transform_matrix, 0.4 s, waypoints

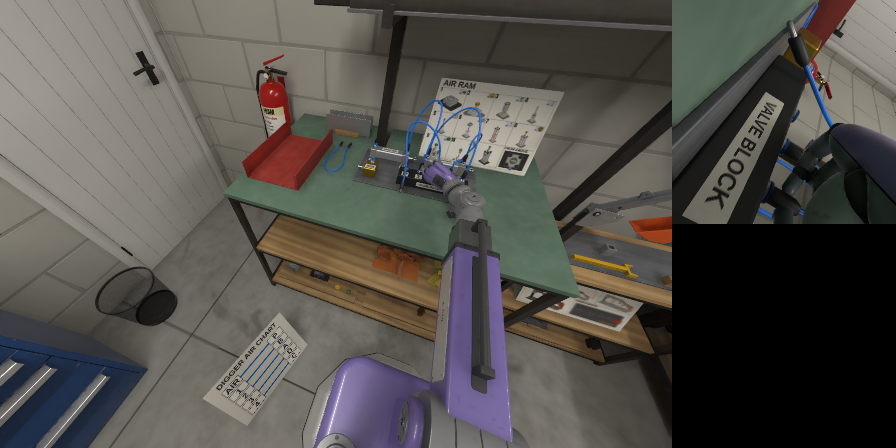R 803 87 899, 99 -6 -11, 7 99 9, 0, tips 16 36 105, 19 60 104, 7 32 70, -8 29 63, -18 31 56. Base. Head 20 50. Camera 28 197 1396, 60 22 -77, 34 -94 0
matrix: -0.101 0.075 0.992 0.803 0.096 0.993 -0.065 0.087 -0.990 0.089 -0.107 0.899; gripper: 0.000; thumb: 0.016 0.036 0.105; index: 0.019 0.060 0.104; middle: 0.007 0.032 0.070; ring: -0.008 0.029 0.063; little: -0.018 0.031 0.056
base: 0.000 0.000 0.000
head: 0.350 0.874

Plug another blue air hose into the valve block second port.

matrix: -0.108 0.075 0.991 0.803 0.088 0.994 -0.066 0.087 -0.990 0.080 -0.114 0.898; gripper: 0.003; thumb: 0.016 0.029 0.105; index: 0.018 0.065 0.105; middle: 0.007 0.032 0.073; ring: -0.008 0.029 0.066; little: -0.018 0.031 0.057
